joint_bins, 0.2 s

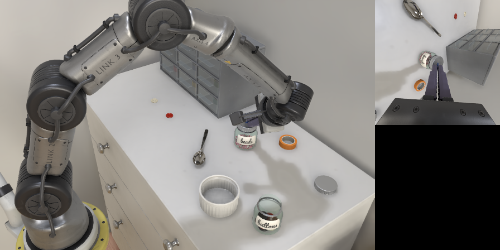R joints 38 18 28 87 54 60 -33, 455 -147 93, 45 54 -71, 46 54 70, 3. Camera -191 -468 635, 61 49 -62, 62 -78 -1

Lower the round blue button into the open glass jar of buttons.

126 123 121 129 108 126 147 0
